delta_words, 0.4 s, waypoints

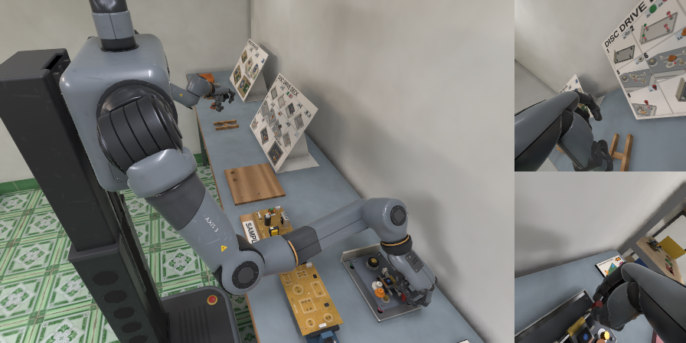R 364 655 395, 0 100 1, 64 0 -77, 8, tips 16 34 123, 25 58 124, 6 59 125, -13 41 58. L -146 565 1275, 11 94 32, -53 33 -78, 20, tips 17 -21 108, 26 -71 109, 6 -44 74, -13 -40 66. Base. Camera 714, 0 60 80, 100 0 0

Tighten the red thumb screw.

R right 0 cw 2 open 5t500497500i500504500m500503500r500499502 L up 1 near 1 open 1t500500500m500500500r500500500 B500500500
